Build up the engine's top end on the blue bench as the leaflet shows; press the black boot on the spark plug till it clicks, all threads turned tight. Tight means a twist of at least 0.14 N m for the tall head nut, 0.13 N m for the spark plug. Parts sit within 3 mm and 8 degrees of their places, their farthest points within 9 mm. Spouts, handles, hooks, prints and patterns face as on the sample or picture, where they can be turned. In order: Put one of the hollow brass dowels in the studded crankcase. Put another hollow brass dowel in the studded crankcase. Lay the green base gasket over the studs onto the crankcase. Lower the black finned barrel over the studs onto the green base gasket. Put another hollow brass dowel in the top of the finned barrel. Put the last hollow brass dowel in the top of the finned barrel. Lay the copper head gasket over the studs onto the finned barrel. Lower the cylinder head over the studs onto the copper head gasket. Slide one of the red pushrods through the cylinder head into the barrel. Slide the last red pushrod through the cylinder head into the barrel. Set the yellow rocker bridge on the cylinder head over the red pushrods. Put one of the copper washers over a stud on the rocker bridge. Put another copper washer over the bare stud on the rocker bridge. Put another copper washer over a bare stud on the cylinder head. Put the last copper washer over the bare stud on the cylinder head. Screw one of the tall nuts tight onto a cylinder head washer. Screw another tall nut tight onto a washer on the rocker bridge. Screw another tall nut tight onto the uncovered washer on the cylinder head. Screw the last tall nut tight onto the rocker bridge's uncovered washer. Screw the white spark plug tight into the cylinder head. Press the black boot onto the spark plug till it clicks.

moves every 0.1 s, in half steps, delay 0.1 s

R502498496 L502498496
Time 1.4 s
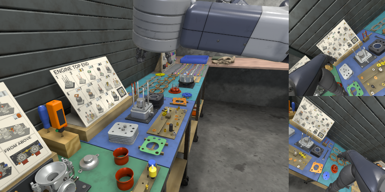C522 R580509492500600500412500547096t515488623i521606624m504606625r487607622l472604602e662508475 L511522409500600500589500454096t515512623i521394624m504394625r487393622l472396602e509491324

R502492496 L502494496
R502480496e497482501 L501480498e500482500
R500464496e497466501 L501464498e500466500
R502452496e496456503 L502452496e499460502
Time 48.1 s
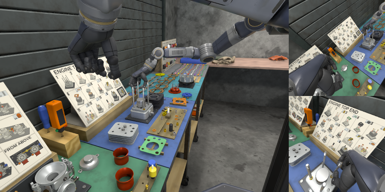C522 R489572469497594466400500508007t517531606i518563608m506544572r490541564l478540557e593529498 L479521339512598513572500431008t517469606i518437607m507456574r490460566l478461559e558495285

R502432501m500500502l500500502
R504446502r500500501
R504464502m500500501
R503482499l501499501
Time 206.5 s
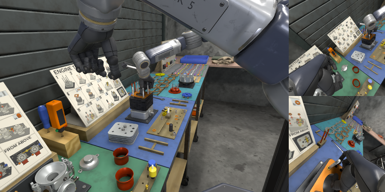C522 R496580470490599501531503595019t515524606i517570607m507545563r490543556l478541551e563508471 L479521339512598513572500430008t517470606i518437608m507457574r490460566l479461559e553510291

Rt501510497
hold
R504500502
R504496502501500498500
R502494501501500494500
R502492501501500489500t500507498i500493497
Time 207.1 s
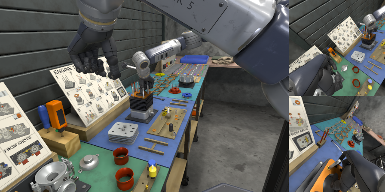C522 R496580470491600501531502595019t516524607i518570607m507545563r489543556l478542551e563507471 L479521339512598513572500430008t517470606i518437608m507457574r490460566l479461559e553510291

R503492499500500487500t500504499i500495499
R503494499499500488500
Ri501495498l500499501
Rt500505499
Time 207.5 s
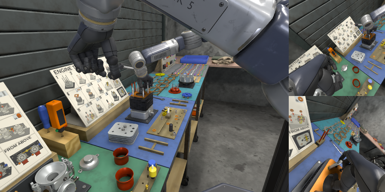C522 R496579470500600501531499595019t516524607i517570608m507545563r489543556l478542551e561507464 L479521339512598513572500430008t517470606i518437608m507457574r490460566l479461559e553510291

Rt500506498i501494497
Rt500507498i501493497
hold
R506498501499500497500l501501500
R506500501
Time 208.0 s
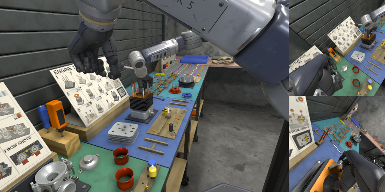C522 R496579470500600501531499595019t516524607i517570607m507545563r489543556l478541551e561507464 L479521339512598513572500430008t517470606i518437608m507457574r490460566l479461559e553510291

R504502502499500497500
R504502502499500497500
R504502502
R504504502
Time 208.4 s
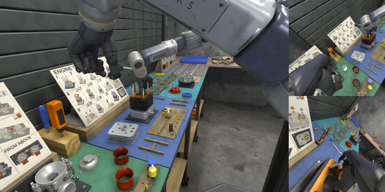C522 R496579470502600500531499595019t516524607i517570607m507545563r489543556l478542551e560507462 L479521339512598513572500430008t517470606i518437608m507457574r490460566l479461559e553510291

R506506501
R506504501t501506498i501494498
Rt501504499i501496499m500500501r500500501l500499501
Rm500499503r500499502l501499502
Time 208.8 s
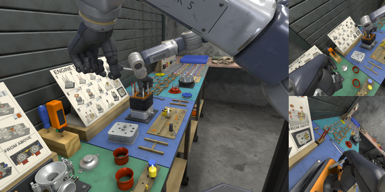C522 R496581470502600500531499595019t516524607i517570607m507545563r489543556l478542551e560508462 L479521339512598513572500430008t517470606i518437608m507457574r490460566l479461559e553510291

R504498500r500499503
Rm500499503l501499502
Rm500500502r500499502
Rt500503499i500497499
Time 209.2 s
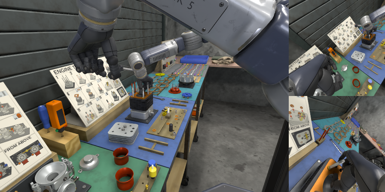C522 R496581470502600500531499595018t516524607i517570608m507544566r490542559l479541554e560508461 L479521339512598513572500430008t517470606i518437608m507457574r490460566l479461559e553510291

Rt500501500i500499500m500500499r500500499
R504496502t500499500i500501500l500501499
Rt500498500i500502500
Rt500496500i500504500
Rt499495500i499505500
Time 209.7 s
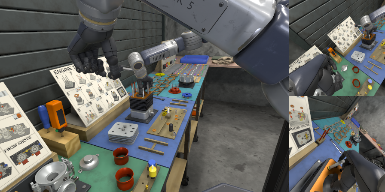C522 R496580470502600500531499595020t516522607i517571608m507544566r490542558l478541553e560508461 L479521339512598513572500430008t517470606i518437608m507457574r490460566l479461559e553510291

R504496500t500496500m500500504r500499503l500500502
Rm500500506r500499505
Rm500500506r500500504l501498504
Rm500500505r500501503l501498504
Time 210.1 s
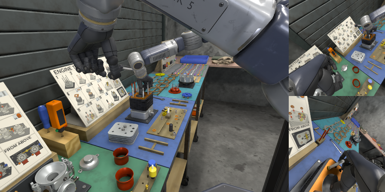C522 R496580470502600500531499595026t516518607i516575608m507543570r490541562l478541555e560508461 L479521339512598513572500430008t517470606i518437608m507457574r490460566l479461559e553510291

Rr500500502l500499502
Rr500500502l500500502
Rl501500502 Lt500505506i499492504m499499505r500500501
Rr500500501 Lt500524516i497472510m498488525r499500512l500501505
Rr500499501 Lt499549512i499450505m496454540r497477541l499493529
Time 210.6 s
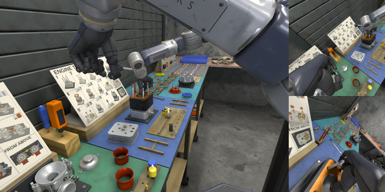C522 R496580470502600500531499595027t516518607i516576608m507543574r490541565l478540558e560508461 L479521339512598513572500430009t517470607i518436608m506457575r490460566l479461559e553510291

Rl501499501 Lt497558496i502449497m497423530r494435546l494460545
Rr500499501 Lt496543488i505461491m498424510r497413525l489422526
Lt498522487i505479492m501452494r500436503l491423500
Lt500507493r503471492l494450480
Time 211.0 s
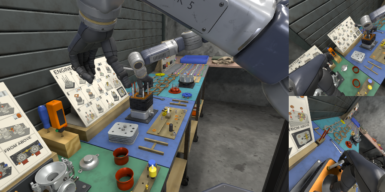C522 R496580470502600500531500595027t516518607i516576608m507543574r490540566l479540559e560508462 L479521339512598513572500430096t515528614i518380611m502388615r485406616l474426605e553510291

Lt501503496r502487493l500482485
R504496500 L503502504t501498502i500505504m501504504r500498502l503504503
R504474500l501499501 L502514519499506502500t500488509i500513510m500512510r500507507l503504505
R504450500500498500500 L501530536498516504500m500512510l502505505
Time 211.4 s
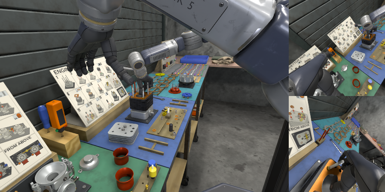C522 R496580470502600500531500595027t516518607i516576608m507543574r490540566l479539560e560507462 L479521339512598513572500430096t515535607i521371608m504371609r488372607l470378587e553511291

R505432503500494500500e499462535 L498548555498524504500t500492506i500502501m500501500r500505503
R513426511500488500500e507454554 L499560568500528504500t500488506i500506502m500502499r500502502l500502501
R527432526499478502500l500500499 L499564571499530506500t500503498i500502501m500502501
R543444540496470503500 L499562568499528506500t500503498i500502503
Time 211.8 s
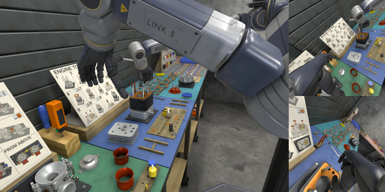C522 R497567471502600500526500597027t516518607i516576608m507543574r490540566l479539560e561500472 L478532350512599510559501419096t515523617i521381615m504378615r488381614l472386595e549516296

R553448547496466503500 L499562571497530505500t500504498i500500501e476520533
R558446550496464503500 L500566573497532505500t500498502m500501500e472516535
R558444550496462503500 L498570574499532506500t501484507i500510504m500506502e471520542
R556444549498462504500 L496570573499532506500t500499501i501500500m500500501
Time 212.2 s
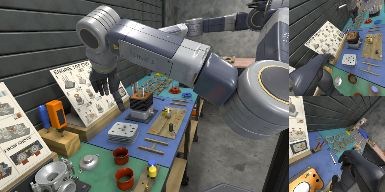C522 R507554481499600498501502600027t516518607i516576608m507543574r490540566l479539560e573492496 L477547365510599506538502408096t515524616i521384618m504382618r488382615l472389597e544521303

R556444549498462504500 L498570574499532506500
R556444549496462503500e593464565 L498570574499532506500i500495498
R557444552496464503500e601466557 L498570574499532506500
R557444552496464503500e605470546 L498568574499532506500
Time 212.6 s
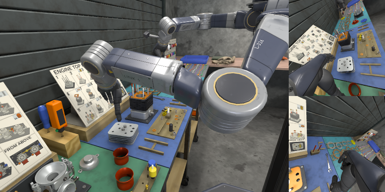C522 R519542492497600496472503596027t516518607i516576608m507543574r490540566l479539560e593484513 L475563382507600503514502401096t515522618i521384618m504383619r488382615l472389597e537526315

R557444552496462503500e611478537 L498570574499532506500
R555444551496462503500e615484528 L498568574499530506500
R555442551497464505500 L499564568499530506500
R557444552496464505500 L498562559499528506500
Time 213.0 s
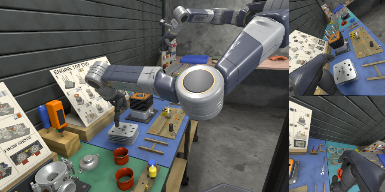C522 R531529504497600492445505584027t516518607i516576608m507543574r490540566l479539559e618479522 L474579399504600501489501401096t515522617i521384618m504383619r488382615l472389597e529527330

R557444552496462503500 L498548541499518506500
R555446551498462504500 L500536522500508504500
R555444548498462504500e575514492 L501522507
R555444548496462503500e562514490
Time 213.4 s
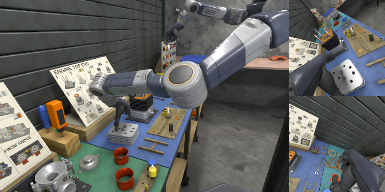C522 R543517516496599489424504565027t516518607i516576608m507543574r490540566l479539559e641481523 L473591409500600500474500403096t515523617i521384618m504383619r488382615l472389597e526528343

R555444548498462504500e547512489
R555444551498462504500
R555444551496462503500
R554444550496462503500 L501498498500502500500
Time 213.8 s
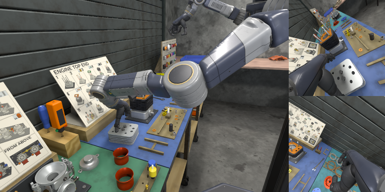C522 R555505527496599486409502540027t516518607i516576608m507543574r490540566l479539559e653484521 L473592409500600500474500403096t515523617i521384618m504383619r488382615l472389597e526528343

R549450546498464504500
R545456539498466504500
R535474528499474502500e493488501
R524494516502486501500e497494501 Le497496501
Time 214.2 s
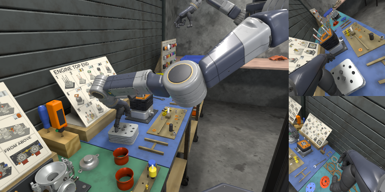C522 R566494538498598482401500514027t516518607i516576608m507543574r490540566l479539559e654485521 L473592409500600500474500404096t515523617i521384618m504383619r488382615l472389597e526527344

R513502506500494500500
R504502500500498500500
hold
hold
